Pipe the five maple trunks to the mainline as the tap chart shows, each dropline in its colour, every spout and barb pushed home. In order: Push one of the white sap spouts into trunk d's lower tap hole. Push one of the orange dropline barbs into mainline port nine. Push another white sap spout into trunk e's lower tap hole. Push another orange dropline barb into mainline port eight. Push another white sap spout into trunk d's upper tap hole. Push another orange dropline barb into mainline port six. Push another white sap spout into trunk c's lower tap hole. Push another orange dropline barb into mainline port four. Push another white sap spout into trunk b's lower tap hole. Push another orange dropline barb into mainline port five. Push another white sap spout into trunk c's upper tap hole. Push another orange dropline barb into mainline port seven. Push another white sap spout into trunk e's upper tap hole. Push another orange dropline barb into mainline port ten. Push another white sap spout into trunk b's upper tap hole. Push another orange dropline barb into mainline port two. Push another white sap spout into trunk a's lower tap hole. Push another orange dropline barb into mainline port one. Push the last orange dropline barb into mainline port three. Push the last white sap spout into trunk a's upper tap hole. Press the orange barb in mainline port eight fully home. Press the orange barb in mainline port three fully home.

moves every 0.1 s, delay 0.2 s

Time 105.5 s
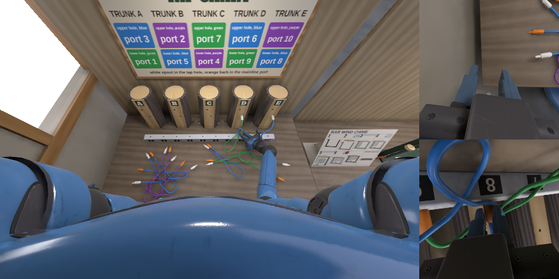C562 R554705368455550574415500448015e556650252 L362662275477584550592536482036e446650243 E500562

hold
hold
hold
R503501495500500501504
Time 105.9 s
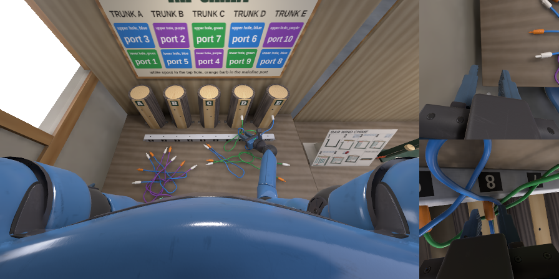C562 R554704368455550574415500448030e557650252 L362662275477584550592536483036e446650244 E500562

R508499487
R513495479
R516491472
R517486467500498498500
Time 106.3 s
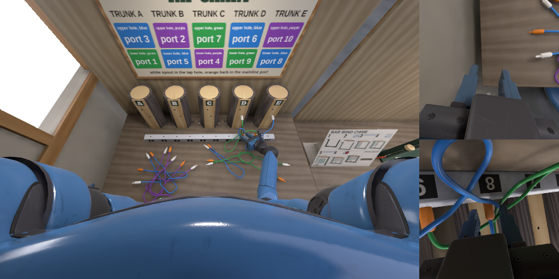C562 R556704365455550574415499448034e556650250 L362662275477584550592535482036e446650243 E500562

R516480465501496495500
R508482472503492491503
R496490486505486486500
R487496498506483483500
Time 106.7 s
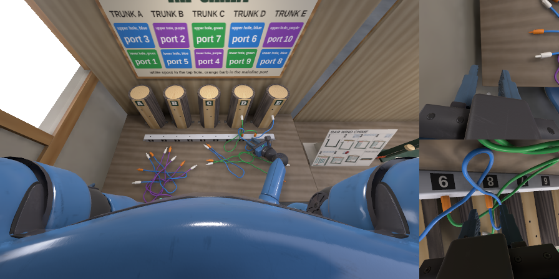C562 R563698352455551573416503446034e552650241 L362662275477584550592536483036e446650244 E500562

R483500503506482483500
R481501504506481483500
R481501504507481483500
R482500503508481483500
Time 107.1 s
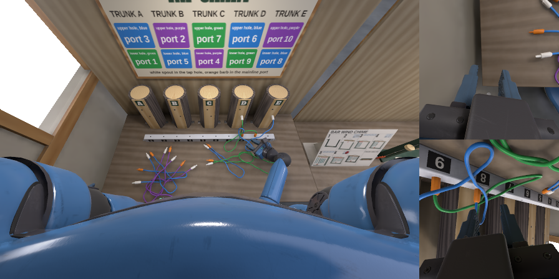C562 R559695348451556567434526429037e551650239 L362662275477584550592536483036e446650243 E500562

R482500502508481483500
R481501502508481484500
R481500503508480484500
R482500503508480484500
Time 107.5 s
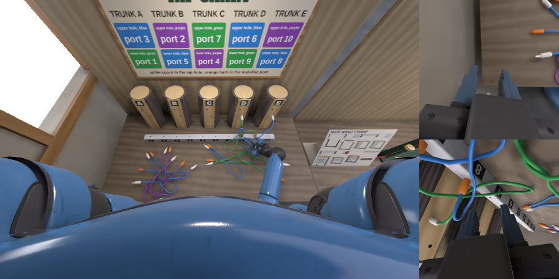C562 R551696350448562559467549419037e553650241 L362662275477584550592536483036e446650244 E500562

R482500502509480485500
R482500501509480485500
R481499501509480485500
R481499501509479485500
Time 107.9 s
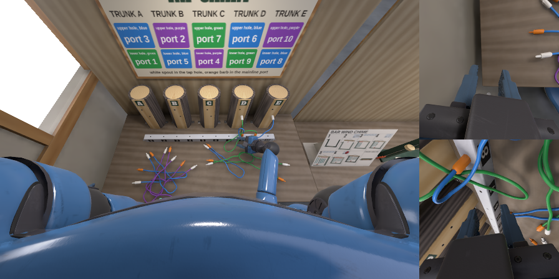C562 R542696351447568551505563422037e554650243 L362662275477584550592536483036e446650243 E500562

R482499501510479485500
R482498501510479486500
R481498500509478486500
R481498500510478486500
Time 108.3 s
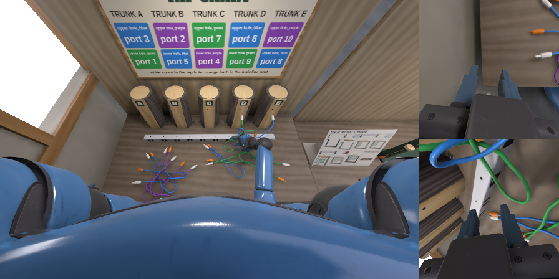C562 R534696351448573545543568440037e554650245 L362662275477584550592536483036e446650243 E500562

R481498500510478486500
R481497500510478486500
R480497499510478487500
R480497499510477487500
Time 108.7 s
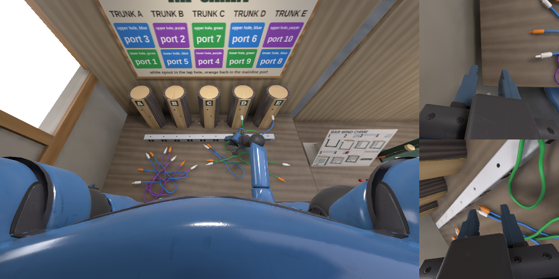C562 R526695351450577539573562470037e554650248 L362662275477584550592536483036e446650243 E500562

R481497499511477487500
R481496498511477487500
R480496498511477487500
R480495498511477487500
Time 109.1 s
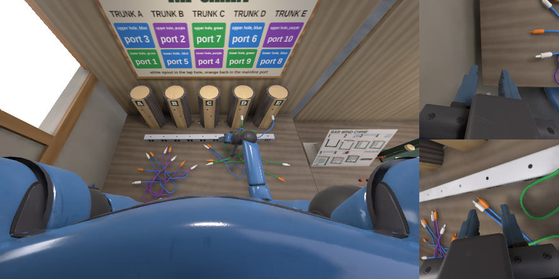C562 R517694351453581536588547508037e554650250 L362662275477584550592536483036e446650243 E500562

R480495497510477487500
R479496497510477488500
R478499498511476488500
R479508498510478489500
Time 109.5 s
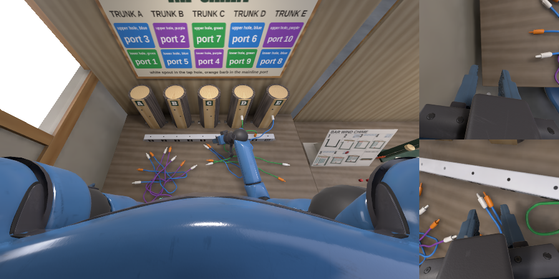C562 R508692349458584534585525546037e552650252 L362662275477584550592536483036e446650243 E500562

R480521499507483492500
R484526499504488495500
R489521500502493497500
R494513500
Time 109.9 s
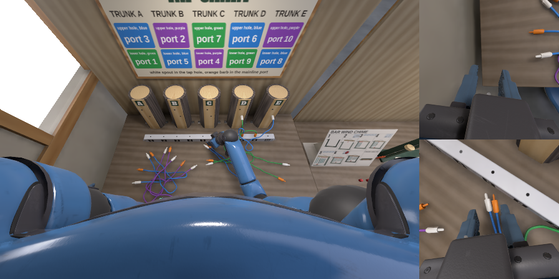C562 R499696349460586533568503573037e551650255 L362662275477584550592536483036e446650243 E500562

R498505500500499500500
hold
hold
hold
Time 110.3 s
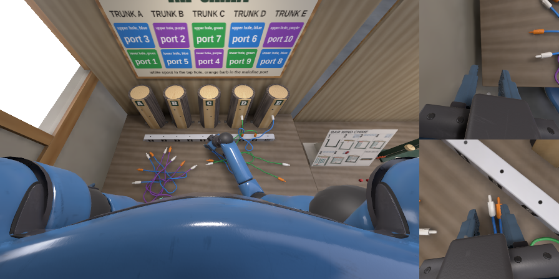C562 R495702348461586532563500578037e550650256 L362662275477584550592536483036e446650243 E500562

R500500499498504499500
R499501499496509499500
R498501499494514499500
R497501498493519499500
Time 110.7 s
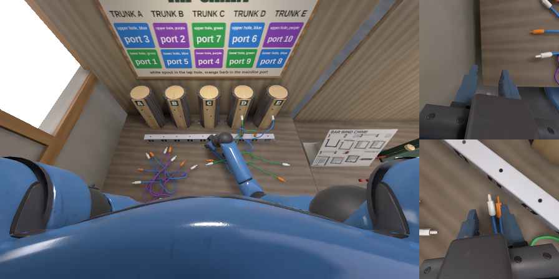C562 R495702348463587531566501575037e549650256 L362662275477584550592536483036e446650243 E500562

R496501498492522498500
R496501498492523498500
R497501498493524498500
R497501497494525498500
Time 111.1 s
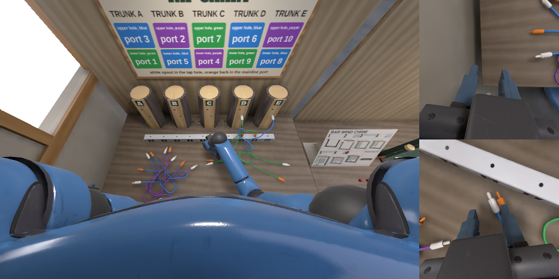C562 R494703348474591531585507552037e547649258 L362662275477584550592536483036e446650243 E500562

R497500498495525498500
R497501498495525498500
R497501498497525498500
R497500497498525497500
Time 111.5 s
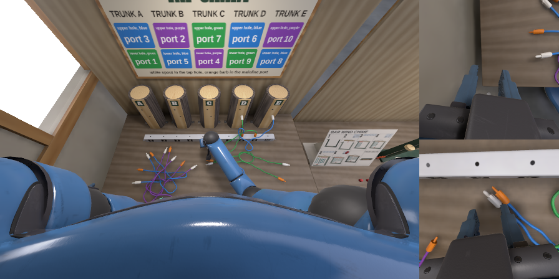C562 R493704347489595530599507516037e544648262 L362662275477584550592536483036e446650243 E500562

R497500497498526497500
R497500498499526498500
R496500498501525498500
R496500497502525497500
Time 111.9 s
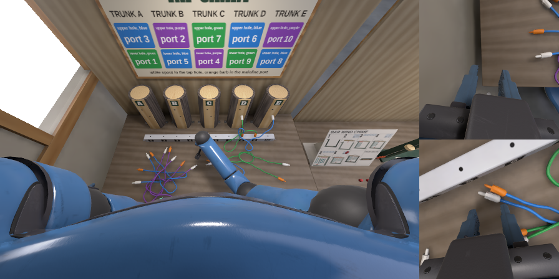C562 R492704346503596529598503482037e539647265 L362662275477584550592536483036e446650243 E500562

R497500498502523497500
R498500498502519498500
R499500499502513498500
R499500499501508499500
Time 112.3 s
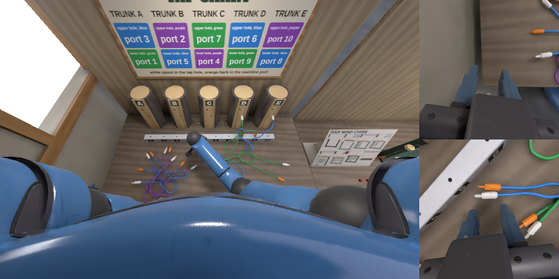C562 R490704345518595527583500444037e533645269 L362662275477584550592536483036e446650243 E500562

hold
R500500499500501500500
hold
hold
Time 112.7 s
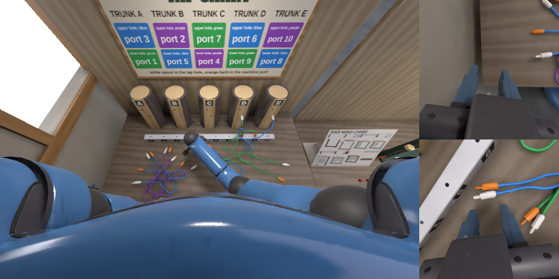C562 R490704344522594526576500435037e531644270 L362662275477584550592536483036e446650243 E500562

R502507503500499500503
R504515505500498500507
R505519506
R505520506500498501500
R504518505
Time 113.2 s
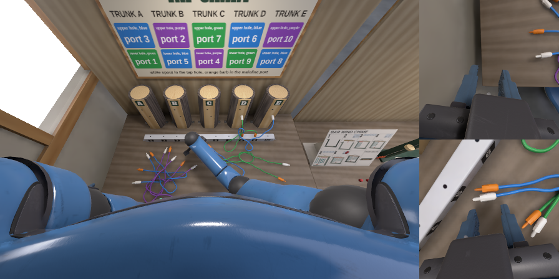C562 R491707345522594527577500436043e531644271 L362662275477584550592536483036e446650244 E500562

R503515504
R503511503500500500500
R502509502
R501505501
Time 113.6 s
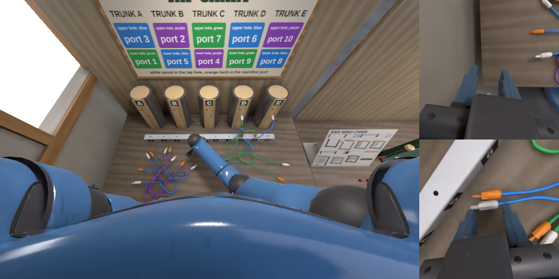C562 R492715348521594527578500438044e531643273 L362662275477584550592536483036e446650243 E500562

hold
hold
R500500499500500500483
hold
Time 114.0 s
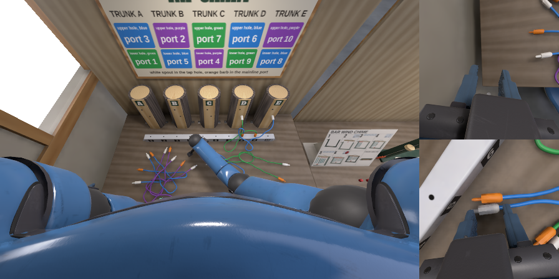C562 R493718348521594527578500438044e530643274 L362662275477584550592536483036e446650243 E500562

hold
hold
hold
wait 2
R501500500500500500493
